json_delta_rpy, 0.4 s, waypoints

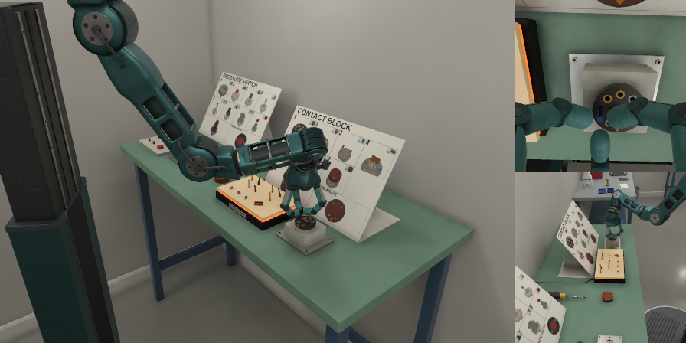R 507 18 73, 0 0 -100, 4 -100 0, 16, tips 0 -17 137, 14 8 136, -14 8 136. Base. Camera 288 -900 650, 10 90 -43, 99 -11 -1

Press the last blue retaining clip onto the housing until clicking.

{"arm": {"position": {"x": 8.8, "y": 6.1, "z": -1.0}, "thumb": {"thumb_x": 0.0, "thumb_y": -0.2, "thumb_z": 0.1}, "index": {"index_x": 0.2, "index_y": -0.2, "index_z": -0.1}, "middle": {"middle_x": -0.3, "middle_y": -0.2, "middle_z": -0.1}}}
